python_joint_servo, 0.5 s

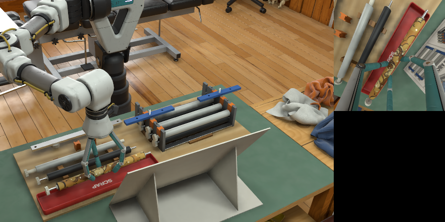R joints 97 53 -87 73 -91 93 -160, 645 -339 77, 0 0 -100, 100 1 0, 47, tips 0 -8 199, 34 22 199, -34 21 200. Torso joints 247. Base. Camera 1524 -677 958, -69 44 -58, 51 86 4
arm.servo_j([1.699, 0.919, -1.510, 1.272, -1.597, 1.622, -2.797])
arm.gripper.move(0.047)
arm.move_thumb(0.000, -0.008, 0.199)
arm.move_index(0.034, 0.022, 0.199)
arm.move_middle(-0.034, 0.021, 0.200)
torso.move(0.247)
base.move(0.000, 0.000, 0.000)

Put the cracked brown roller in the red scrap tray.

arm.servo_j([1.629, 0.926, -1.520, 1.285, -1.616, 1.548, -2.781])
arm.gripper.move(0.032)
arm.move_thumb(0.000, 0.020, 0.187)
arm.move_index(0.028, -0.001, 0.196)
arm.move_middle(-0.027, -0.002, 0.196)
